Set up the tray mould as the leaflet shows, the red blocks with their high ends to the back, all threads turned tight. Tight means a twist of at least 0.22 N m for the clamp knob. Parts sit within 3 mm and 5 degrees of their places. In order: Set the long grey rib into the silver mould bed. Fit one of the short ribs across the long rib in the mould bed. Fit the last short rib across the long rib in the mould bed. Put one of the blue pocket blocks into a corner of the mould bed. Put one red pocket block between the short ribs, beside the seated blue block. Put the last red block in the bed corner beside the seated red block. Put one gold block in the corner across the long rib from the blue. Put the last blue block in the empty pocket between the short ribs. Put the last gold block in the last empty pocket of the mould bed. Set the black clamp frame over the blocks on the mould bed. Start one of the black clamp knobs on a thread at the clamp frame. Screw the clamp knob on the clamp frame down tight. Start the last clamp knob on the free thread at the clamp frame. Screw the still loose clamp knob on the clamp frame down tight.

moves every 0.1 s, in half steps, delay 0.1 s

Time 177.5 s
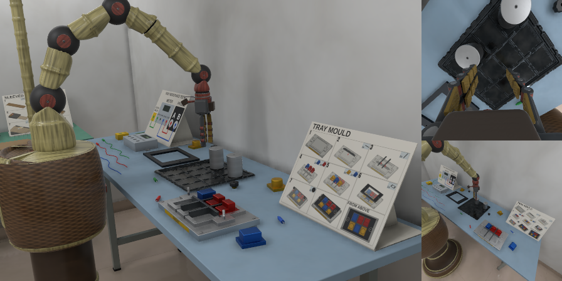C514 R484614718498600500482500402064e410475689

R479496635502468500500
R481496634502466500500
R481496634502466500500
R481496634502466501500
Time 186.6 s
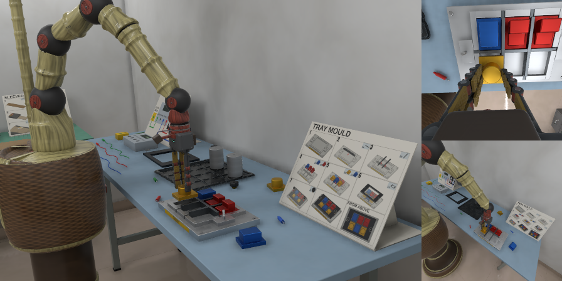C514 R468624606499600500546501411040e405476635

R498496500
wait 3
R499496502
R497496505
R497494505
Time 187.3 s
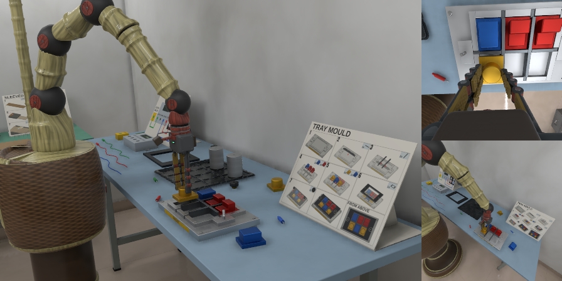C514 R468625606499600500546501411040e406476635

hold
R499494502
hold
hold
R496498501502502500500
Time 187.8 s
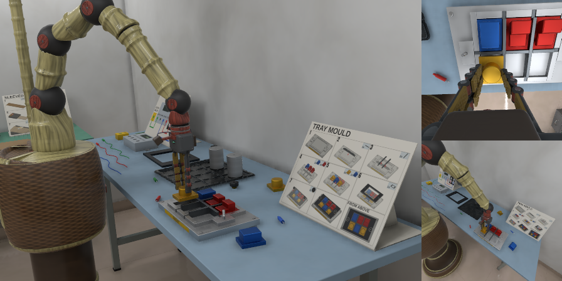C514 R468625606499600500546501411040e406476635

R496502501502502501500
R496504501
R499504502
R499504502
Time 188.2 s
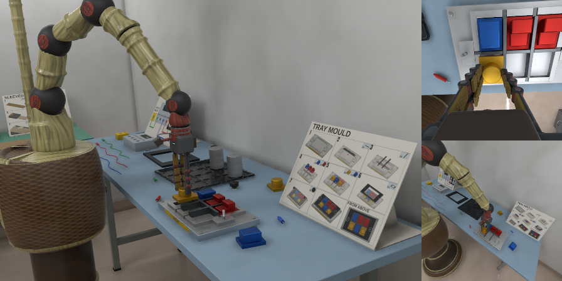C514 R468626606498600501545502411040e406477634

R497506503
R496506501
R496506501
R498506500
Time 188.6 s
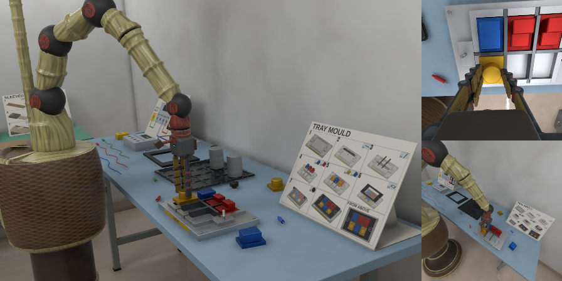C514 R468628606498600501545502411040e407478634

R498506500
R498506500
R496506501
R496504501
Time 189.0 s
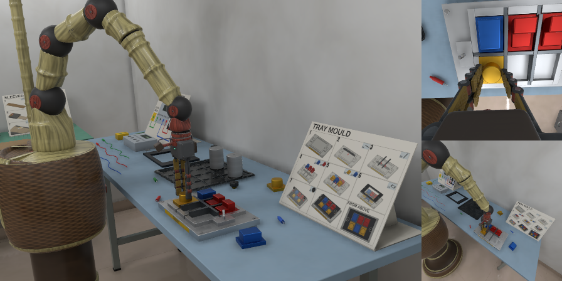C514 R468631606498600501545502411040e408480633

R497504503
R499504502
R499504502
hold
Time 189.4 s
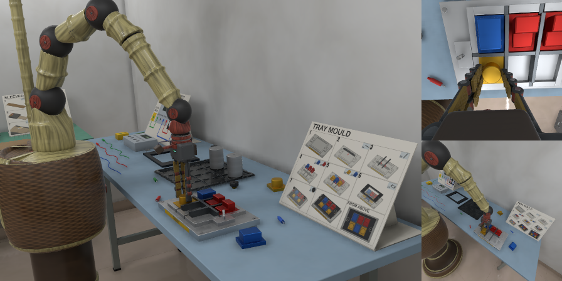C514 R468633606498600501546502411040e409481633

R496500501
hold
hold
R498496500
hold
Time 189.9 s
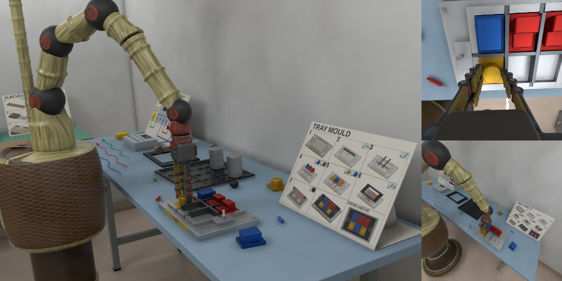C514 R468633606498600501546501411040e409481633

hold
hold
hold
hold
R496496501500500500510
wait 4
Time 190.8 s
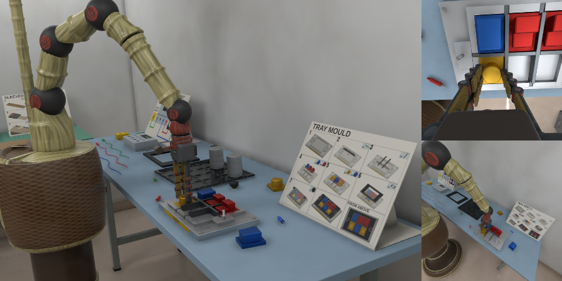C514 R468633606498600501545502411041e409481633

hold
hold
R499498502
hold
hold
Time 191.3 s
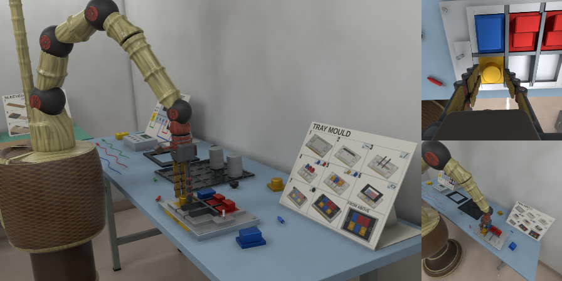C514 R468633606498600501545502411050e409481633

R498496500
R498488500
R498474500
R498456500
R496438501
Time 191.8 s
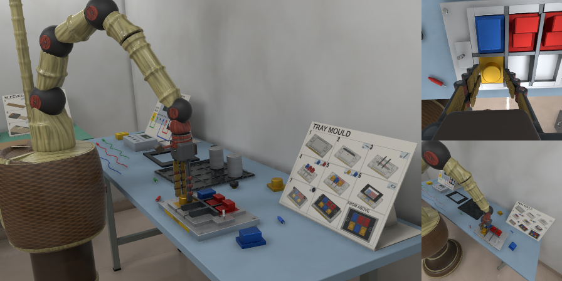C514 R468631606498600501545502411050e409480633

R496430501
R498434500
R500448500
R498464500
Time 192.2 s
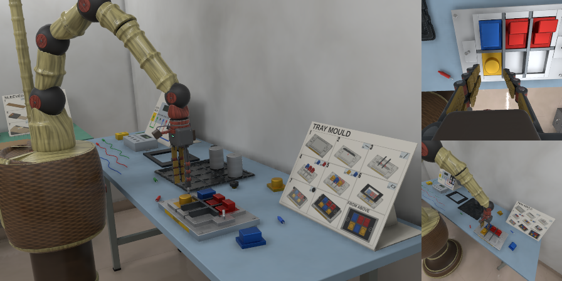C514 R468619606499600501546502411050e403473636

R498478500
R498486500
hold
hold
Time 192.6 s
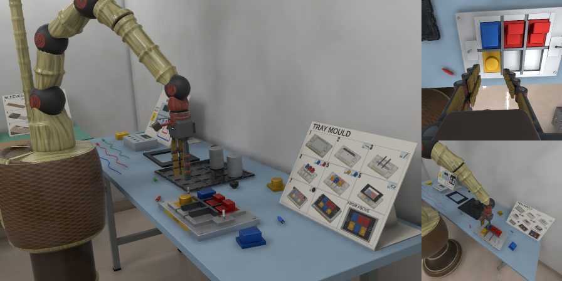C514 R468614606498600501545502411050e401471637

hold
B500498500
B501490500
R498498500 B502478500
B503467500
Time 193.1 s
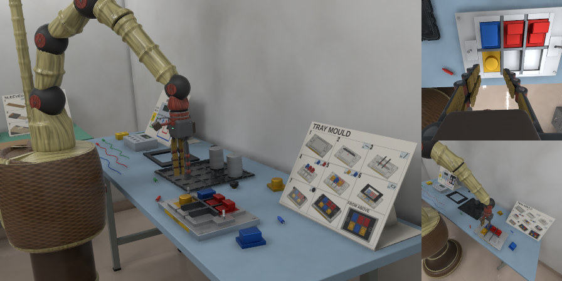C514 R468613606498600501546502411050e401471636

B504457500
B505448501
B505442501
B505440500
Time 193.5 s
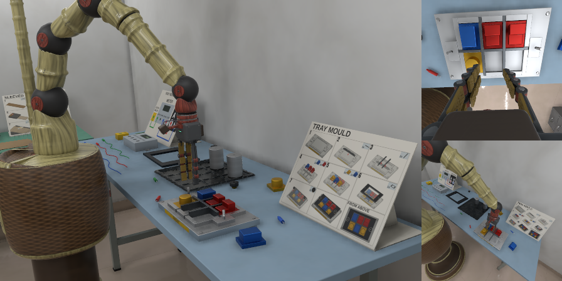C514 R476614590498600501546502411050e409471621

B505440500
B505443500
B504449501
B504457500
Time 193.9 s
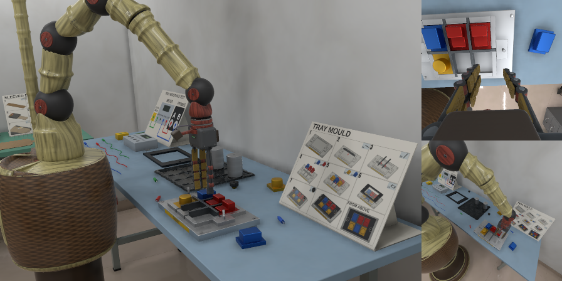C514 R488614568498600501546502411050e420471599

B503467500
B502479500
hold
hold
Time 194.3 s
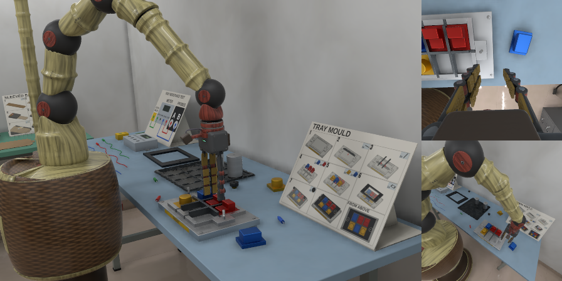C514 R494614555498600502546502411050e426470587

hold
hold
hold
R512504491500502500513
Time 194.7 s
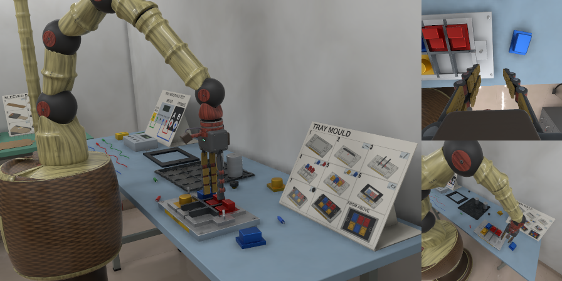C514 R494613556498600501546502411050e427471586

R525506484500504500500
R545514473500512500500
R559522465498518499500
R564528460498522499500
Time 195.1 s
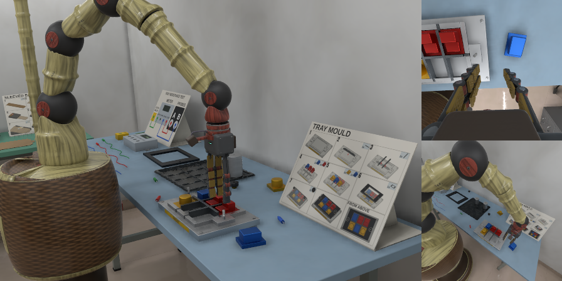C514 R500616552498600501542502409054e431474584

R562530460498522499500
R550530467498518499500
R536530477500510498500
R519524487
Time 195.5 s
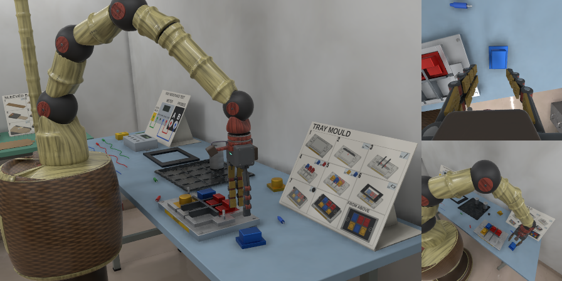C514 R513623544497600501529502404063e441485578

R507518494
R500508500
hold
hold
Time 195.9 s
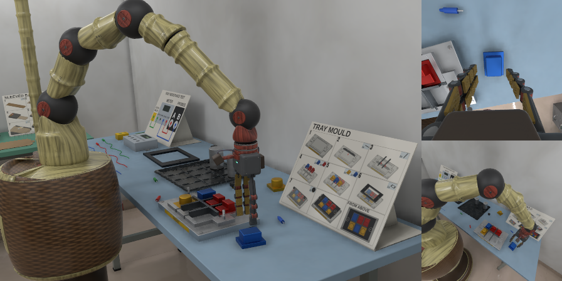C514 R516628543498600501527502404063e444489576

hold
R500512498
R501526496
R499540496500502500500
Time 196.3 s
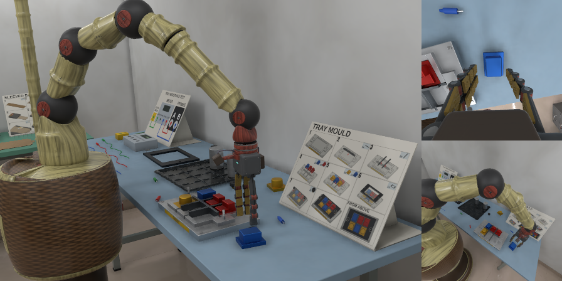C514 R516628542498600501527501404063e445490576

R499540496
R498532499
R498518500
R498506500
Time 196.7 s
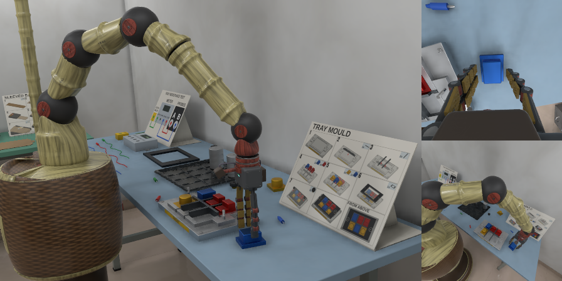C514 R516637542498600501526502404063e448495574

hold
hold
R497496503500500498466
hold
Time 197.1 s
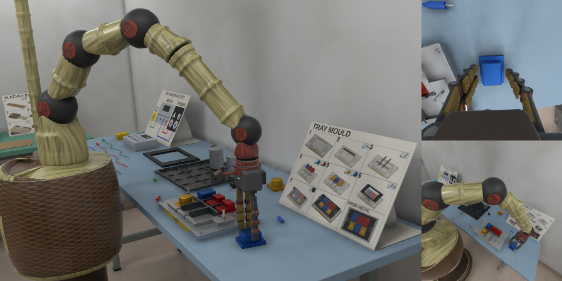C514 R516638541498600501526501404063e448496574

hold
R498496500
hold
hold
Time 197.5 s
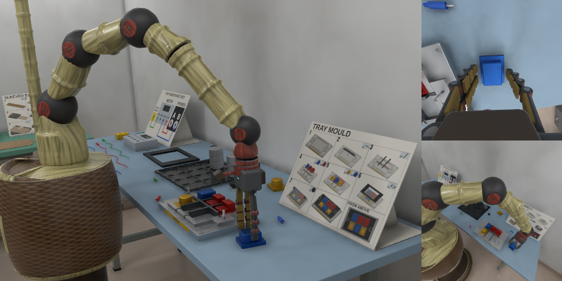C514 R516638542499600501526501404061e448496574

hold
hold
hold
hold
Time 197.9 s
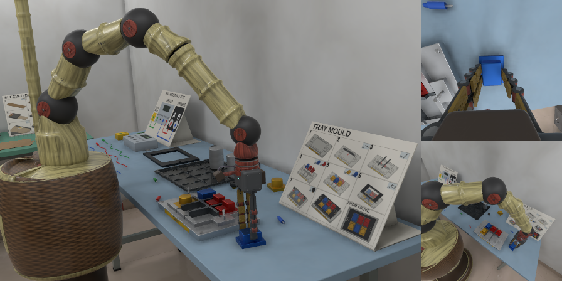C514 R516638542499600501526501404041e448496574

hold
hold
hold
hold
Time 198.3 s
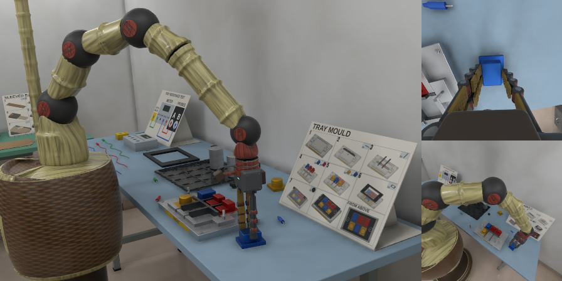C514 R516638542499600501526501404041e448496574

R498478500
R497456503
R495426505
R489406513500498500500
R476396528500496500500
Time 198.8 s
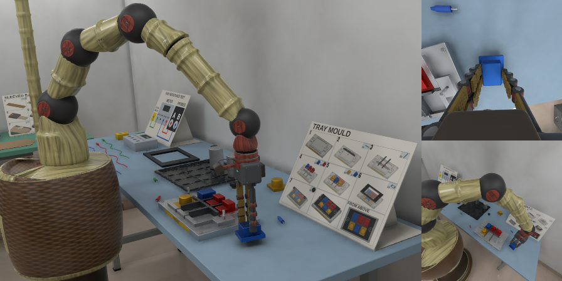C514 R516631542499600501526501404041e445491576

R462400546500492502500
R446422565500490502500
R440442574500488502500
R440466574500490502500
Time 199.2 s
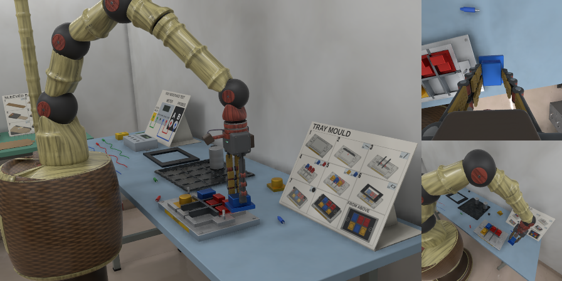C514 R509613550499600500531500405041e435476583

R448478564500490502500
R459488549
R470492536502494501500
R474496529
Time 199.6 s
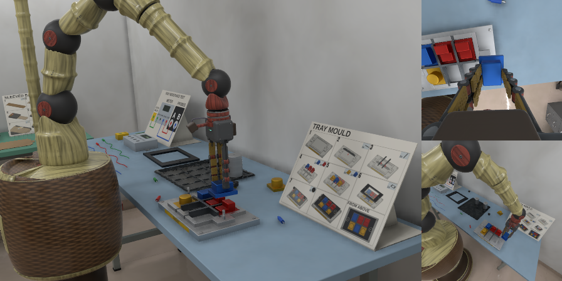C514 R498608564499600500537500407041e426468591

R476496528500496500500
R466496539500494500500
R452498557500492500500
R436506575500492500500
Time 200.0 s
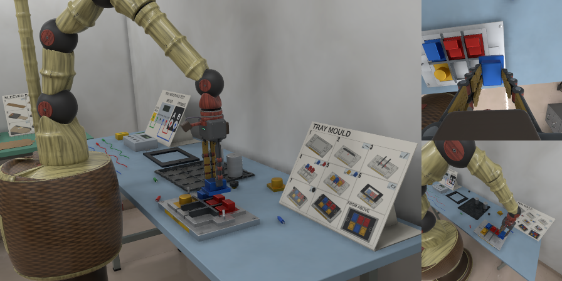C514 R493608570498600500540501409041e422465595

R430516585500492500500
R435532578502494500500
R447546562
R466554539
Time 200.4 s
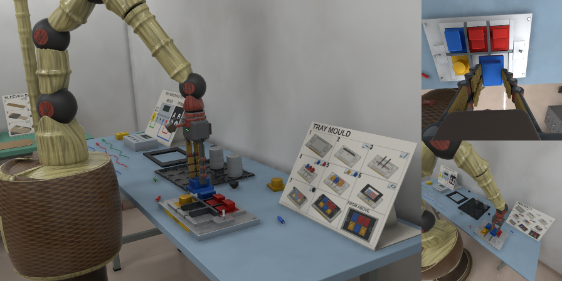C514 R480612586499600499545500411041e415462602

R482552519
R493540506
R497526503
R496510501500500500500
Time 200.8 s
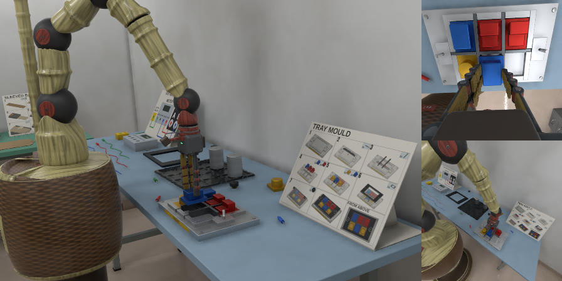C514 R476624591498600500545501411041e420466602

hold
hold
hold
hold
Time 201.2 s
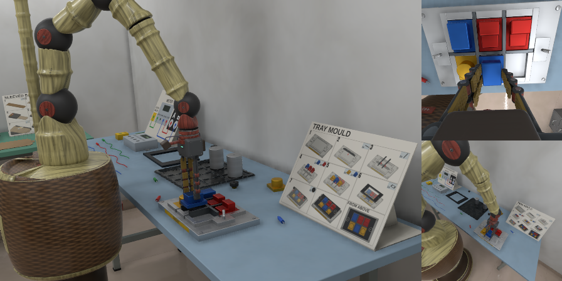C514 R475626591498600500545501411041e421467602

R498496500
R496498501502500500500
R496502501
R496506501
R496506501
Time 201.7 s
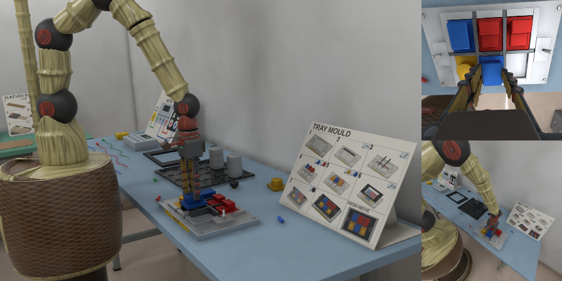C514 R475627591498600501545502411041e422468602

R496506501
R498504500
R498504500500500498500
R499504502
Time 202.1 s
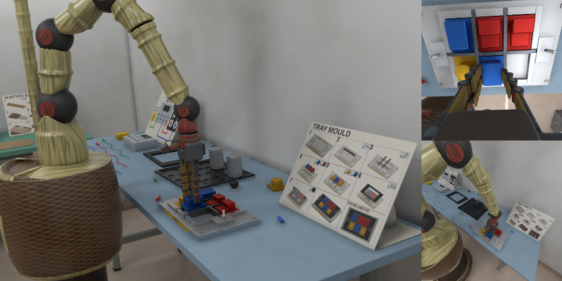C514 R475629591498600501545502411041e423469601

R497506503
R498506500
R498506500
R498506500
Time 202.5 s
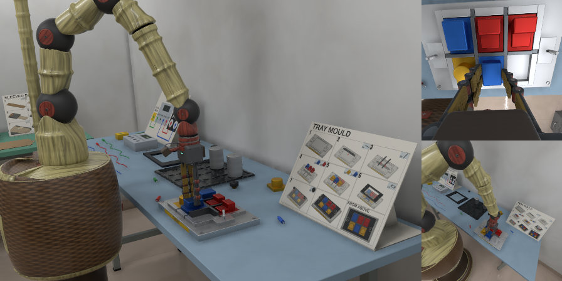C514 R475631591499600501545502411041e424470601

R496506501
R496504501
R498504500
hold
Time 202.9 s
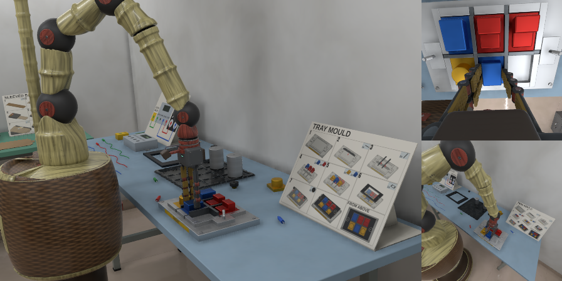C514 R475633591499600501545502411041e426471601

R498494500
hold
hold
hold
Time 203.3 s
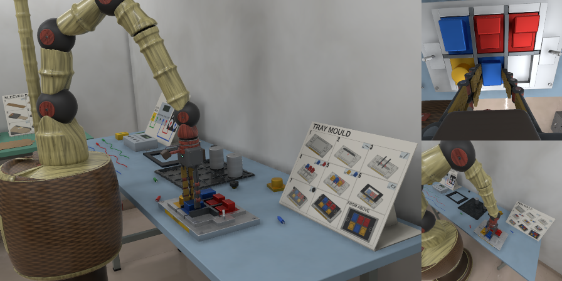C514 R475633591499600501545502411041e426472601

hold
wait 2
R498498500500500500510
R498498500500500500508
hold
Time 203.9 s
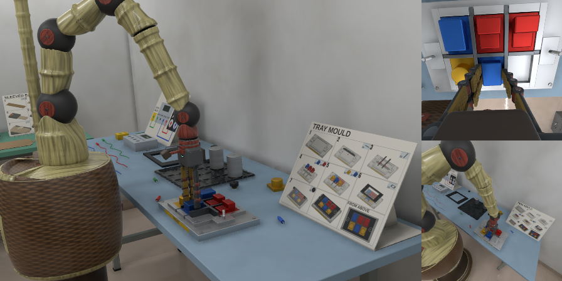C514 R475633591499600501545502411041e426472601

hold
hold
hold
hold
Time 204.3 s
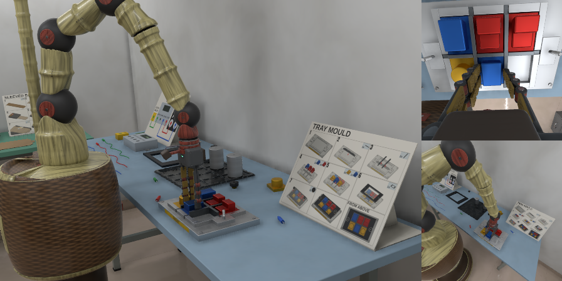C514 R475633591499600501545502411049e426472601

hold
R499476502
R499456502500500500515
R503438505
R512434514
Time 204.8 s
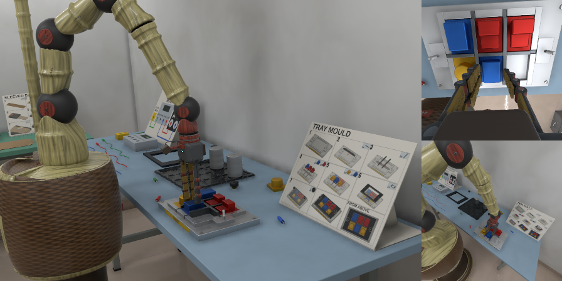C514 R475628591499600501545502411049e423469601

R539436534500502500500
R566448552500504500500
R587464569500506500500
R598476579500508500500
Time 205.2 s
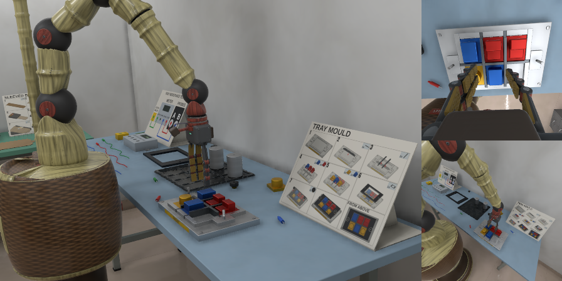C514 R485616599499600501544501410064e420465606

R599486583500510500500
R599492583500510500500
R599496583502512500500
R600496582501512498500
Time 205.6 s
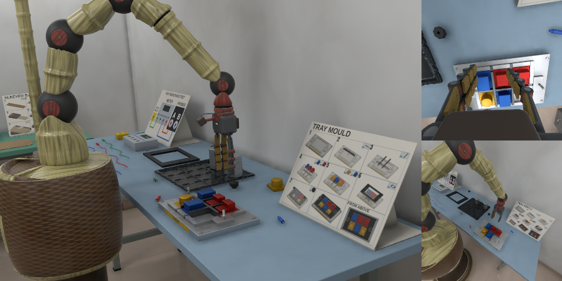C514 R506614616498600500537501407064e431469614

R600498582501512498500
R600500582501510498500
R600504582501510498500
R598510581501510498500
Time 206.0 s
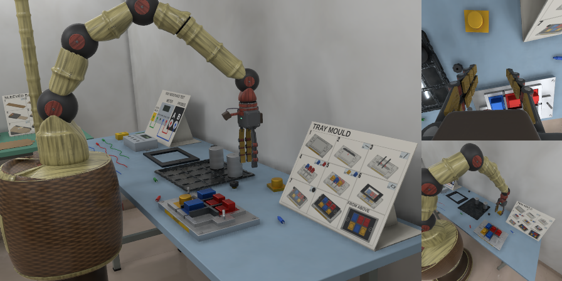C514 R528615634498600500530500405064e444479622

R590520575501510498500
R579530563
R557538548501504498500
R539542532
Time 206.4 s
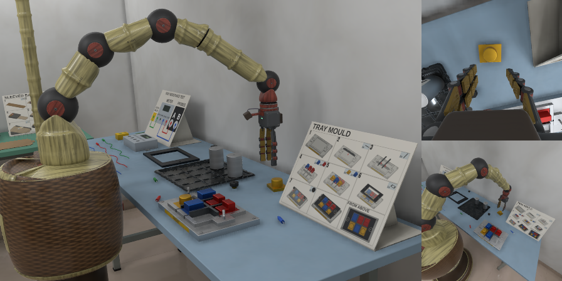C514 R546620649498600500524500403064e457494630

R518536516
R507526504
R500512498
R498504499
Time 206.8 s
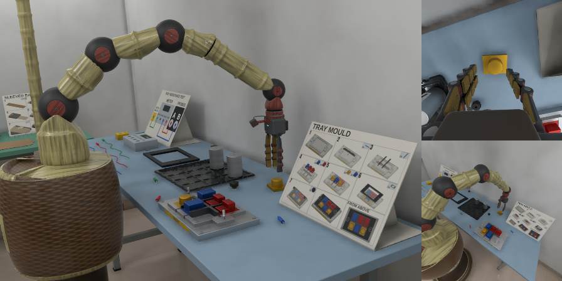C514 R550627652498600500524500403064e462502633

hold
hold
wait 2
R497496497
hold
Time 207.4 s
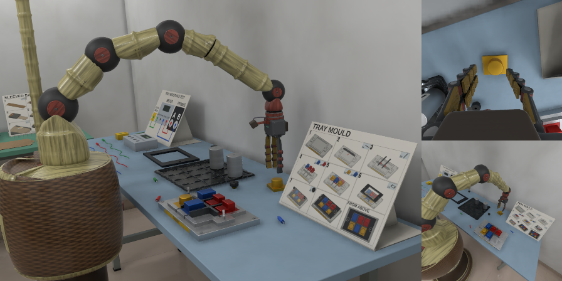C514 R550628652499600500524501403064e462503633

hold
hold
R499510494
R500526490
R499540488
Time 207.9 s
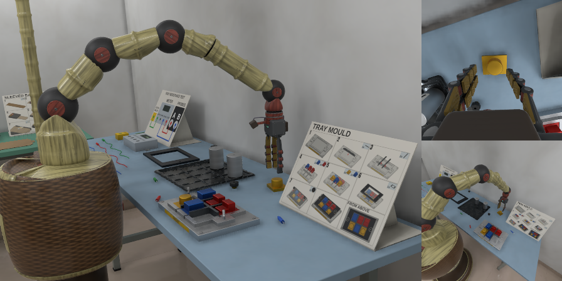C514 R550628652499600500524501403064e462503633

R500540492
R499532496
R498520499
R498506500
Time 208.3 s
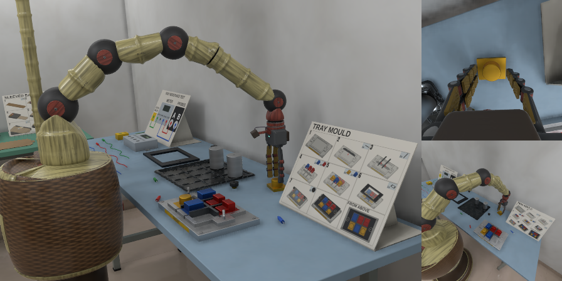C514 R550637650498600500524501403064e465508632

hold
hold
R498498499500500500466
hold
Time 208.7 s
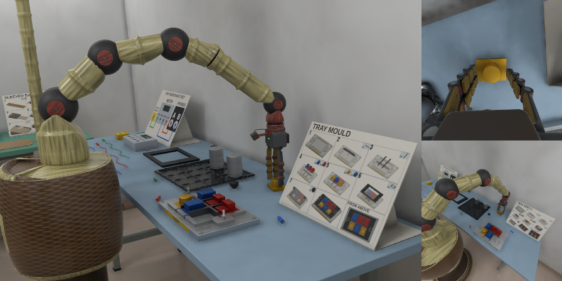C514 R550638650499600500524501403064e465509632

hold
hold
hold
R496496501
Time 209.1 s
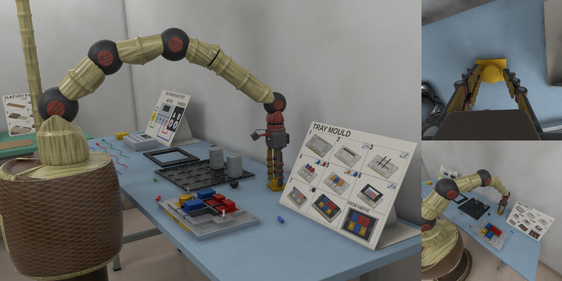C514 R550639650499600500524501403046e465509632

hold
hold
hold
hold
